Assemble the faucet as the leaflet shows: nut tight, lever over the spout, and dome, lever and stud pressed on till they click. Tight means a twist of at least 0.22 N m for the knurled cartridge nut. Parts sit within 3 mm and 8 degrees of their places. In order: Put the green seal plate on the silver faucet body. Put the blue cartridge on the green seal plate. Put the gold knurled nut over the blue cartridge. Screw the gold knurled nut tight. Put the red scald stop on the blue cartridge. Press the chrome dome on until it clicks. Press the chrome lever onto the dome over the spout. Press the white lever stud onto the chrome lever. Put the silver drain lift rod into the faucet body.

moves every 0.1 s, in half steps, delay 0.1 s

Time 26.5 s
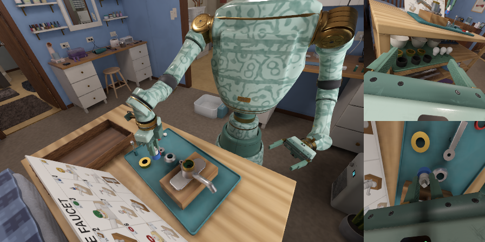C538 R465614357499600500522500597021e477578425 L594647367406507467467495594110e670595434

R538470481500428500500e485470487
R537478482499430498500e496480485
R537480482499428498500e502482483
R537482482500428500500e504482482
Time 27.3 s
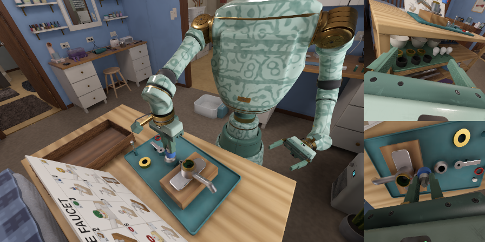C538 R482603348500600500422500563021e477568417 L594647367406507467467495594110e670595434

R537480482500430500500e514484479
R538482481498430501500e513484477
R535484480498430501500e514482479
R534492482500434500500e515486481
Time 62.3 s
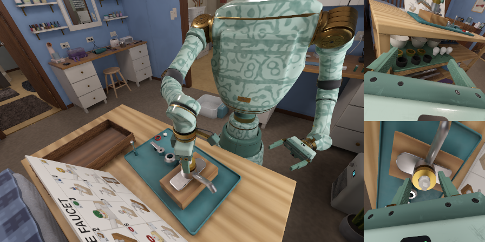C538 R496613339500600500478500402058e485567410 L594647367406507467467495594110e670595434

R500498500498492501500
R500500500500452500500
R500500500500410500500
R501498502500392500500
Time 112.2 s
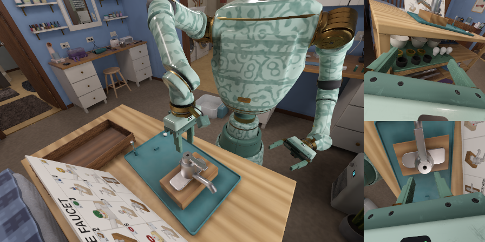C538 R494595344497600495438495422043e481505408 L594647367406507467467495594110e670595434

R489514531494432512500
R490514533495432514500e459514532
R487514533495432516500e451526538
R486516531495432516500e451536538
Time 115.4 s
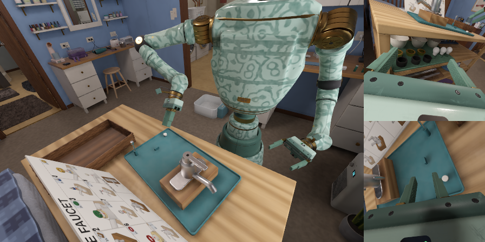C538 R471619401463569438442535574034e447545479 L594647367406507467467495594110e671595434

R486524528515458549500e505508524
R488530514511470537500e504514505
R490534500506484521500
R494526495
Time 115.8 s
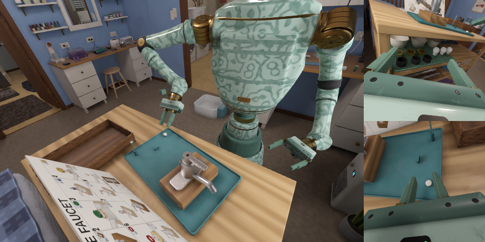C538 R468624406460562433415503553034e448547484 L594647367406507467467495594110e670595434

hold
R500500500500500500500
hold
hold
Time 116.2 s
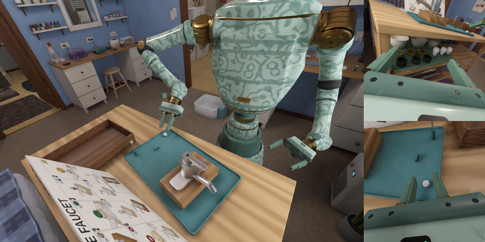C538 R467628405460561432414500551034e448549482 L594647367406507467467495594110e670595434

R499510498
R499524496
R498530494
R498528494
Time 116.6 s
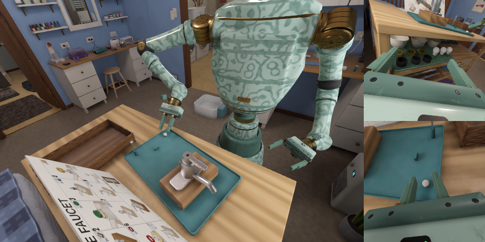C538 R467630405460561432414500551034e448551480 L594647367406507467467495594110e670595434

R499518496500500497500
hold
R500500500500500500500
hold
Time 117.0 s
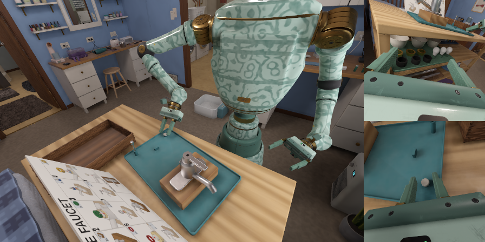C538 R466635404460562432414500551034e449553478 L594647367406507467467495594110e670595434

hold
R500498500500500500481
hold
hold
R500500500500500500497
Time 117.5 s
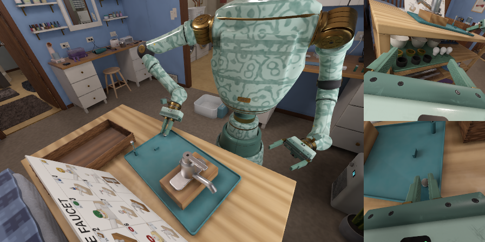C538 R466634404460562432414500551016e449553478 L594647367406507467467495594110e670595434

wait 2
R502478499500500500496
R506456491500498500508
R516446462500496500500
R527444434500494500500
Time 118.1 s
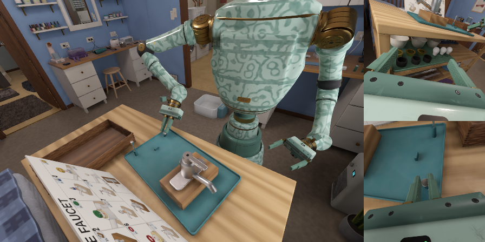C538 R467630403461562432414500550016e448550480 L594647367406507467467495594110e670595434

R535446418500492500500e493494438
R538448415500490500500e496492425
R538448415500490500500
R538448415500492500500
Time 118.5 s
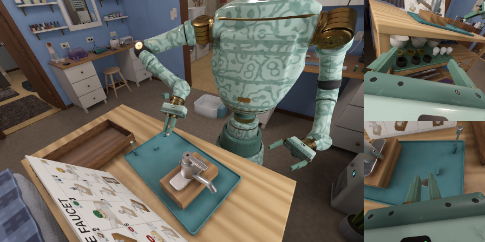C538 R474618386465562430411500545016e447549468 L594647367406507467467495594110e670595434

R537446414500492500500
R538448415500492500500
R538448415500490500500
R538446415500490500500
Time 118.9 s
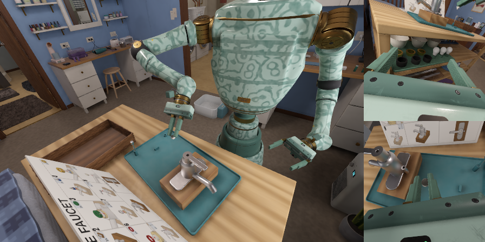C538 R482607367469562428408500539016e448546451 L594647367406507467467495594110e670595434

R538446415500492500500e523466425
R538450415498492501500e525466428
R536458422498490501500
R532472433499492498500
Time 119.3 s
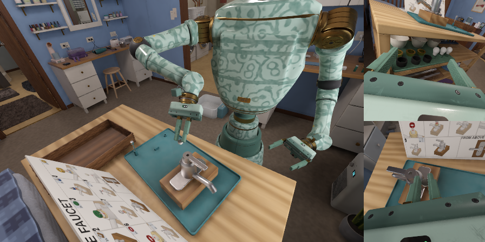C538 R491595348474562426406499533016e454539434 L594647367406507467467495594110e670595434

R520498457499496498500
R509522483
R500520497
hold
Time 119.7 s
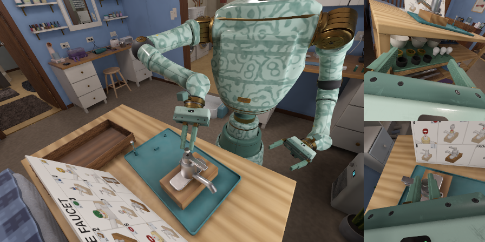C538 R495595338477562425405500530016e458539426 L594647367406507467467495594110e671595434

R500502503
hold
hold
hold
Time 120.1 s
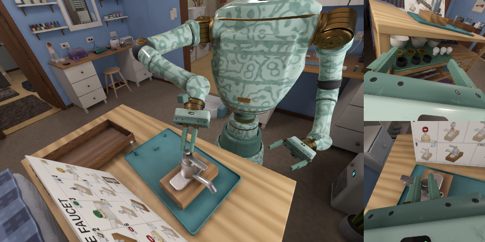C538 R495596338477562425404500530016e458540426 L594647367406507467467495594110e671595434

R500502500
R498506501
R498508501
R498508501
R500508500
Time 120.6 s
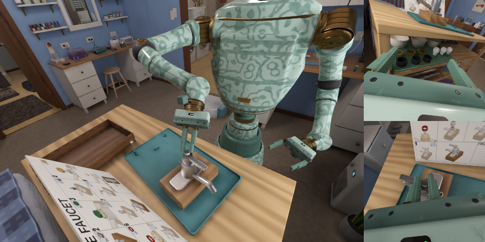C538 R495597338477562425404500530016e458541426 L594647367406507467467495594110e671595434

R500506500
R500506500
R498506501
R500506500
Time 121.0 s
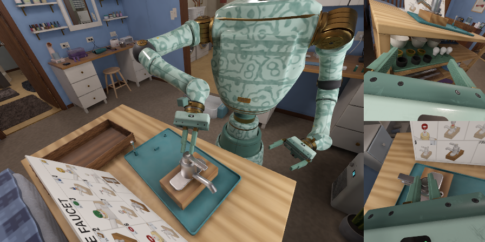C538 R495599338477562425404500530016e458542426 L594647367406507467467495594110e671595434

hold
R500500500
hold
hold
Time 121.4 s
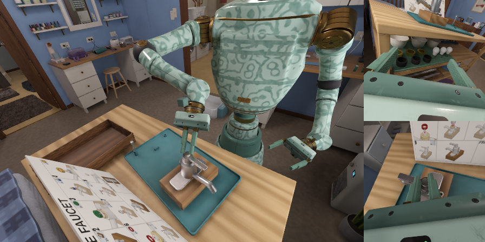C538 R495599338477562425404500530016e458542426 L594647367406507467467495594110e671595434

hold
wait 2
R498502501500500500490
R498506501
R498510501
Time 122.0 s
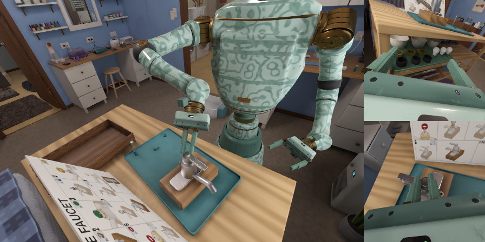C538 R495599338477562425404500529015e458542426 L594647367406507467467495594110e671595434

R498514501
R498518501
R498520501
R497524500
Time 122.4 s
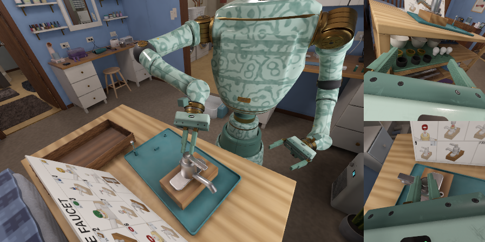C538 R495599338477560424404500529015e458543426 L594647367406507467467495594110e671595434

R499502498500500500500
R499502498504500499500
hold
R497502500500500500500
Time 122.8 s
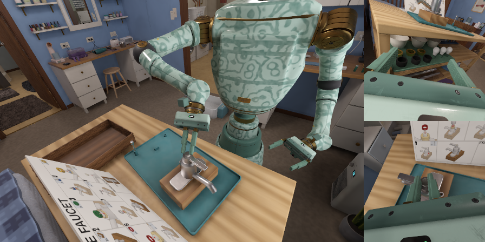C538 R495599338477561424404500529015e458542426 L594647367406507467467495594110e670595434

hold
hold
R500500500
hold
hold
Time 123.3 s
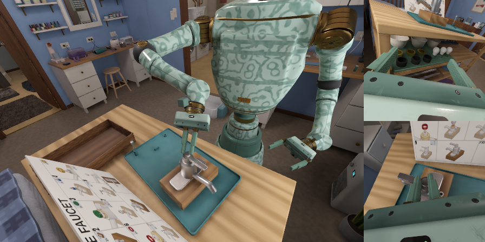C538 R495599338477561424404500529015e458542426 L594647367406507467467495594110e671595434

hold
R500500500500500500514
hold
hold
hold
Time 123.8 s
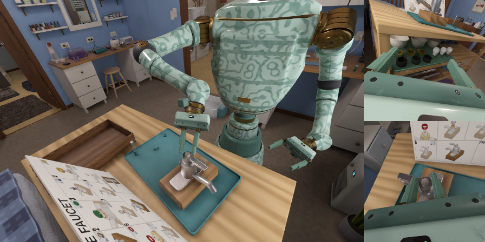C538 R495599338477561424404500529029e458542426 L594647367406507467467495594110e671595434

hold
R500486510
R498470524502500499500
R476472541500504500500
R447486553498508501500
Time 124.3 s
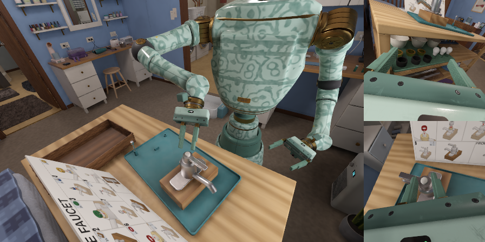C538 R495595341477561425404500530029e457541428 L594647367406507467467495594110e671595434

R427504556497508502500
R416516554497510502500
R413522554497510502500
R414522553496510501500
